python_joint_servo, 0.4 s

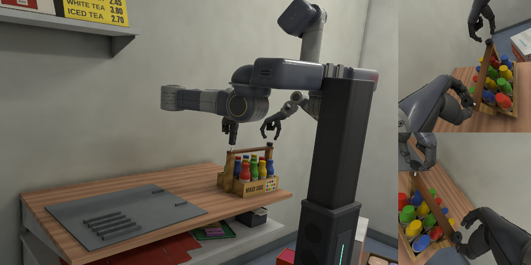R joints 83 60 -64 101 74 -83 -18, 455 -372 253, 0 0 -100, 91 41 0, 38, tips 15 21 124, 24 73 125, 7 73 125, -9 40 66, -21 39 60. L joints 11 88 -90 95 63 -62 44, 456 -109 249, 0 0 -100, -70 72 0, 23, tips 15 -26 124, 24 -65 125, 6 -64 125, -10 -42 56, -22 -42 51. Torso joints 696. Base. Camera -626 956 564, 77 -61 -19, -61 -79 8
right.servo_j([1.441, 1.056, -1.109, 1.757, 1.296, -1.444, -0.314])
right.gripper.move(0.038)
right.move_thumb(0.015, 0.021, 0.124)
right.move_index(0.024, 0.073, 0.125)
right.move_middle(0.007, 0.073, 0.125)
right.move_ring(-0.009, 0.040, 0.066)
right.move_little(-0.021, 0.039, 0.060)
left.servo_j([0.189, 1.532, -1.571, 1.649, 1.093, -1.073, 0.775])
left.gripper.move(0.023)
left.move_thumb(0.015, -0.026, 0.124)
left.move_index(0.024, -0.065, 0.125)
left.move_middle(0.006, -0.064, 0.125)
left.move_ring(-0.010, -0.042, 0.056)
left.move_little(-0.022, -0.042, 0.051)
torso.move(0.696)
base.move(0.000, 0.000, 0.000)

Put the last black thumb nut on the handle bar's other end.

right.servo_j([1.443, 1.049, -1.115, 1.757, 1.291, -1.440, -0.318])
right.move_thumb(0.015, 0.020, 0.124)
right.move_ring(-0.010, 0.040, 0.065)
right.move_little(-0.021, 0.039, 0.059)
left.servo_j([0.185, 1.485, -1.595, 1.641, 1.045, -1.057, 0.776])
left.gripper.move(0.008)
left.move_thumb(0.016, -0.040, 0.120)
left.move_index(0.023, -0.057, 0.123)
left.move_middle(0.006, -0.059, 0.123)
left.move_little(-0.021, -0.041, 0.052)
torso.move(0.700)
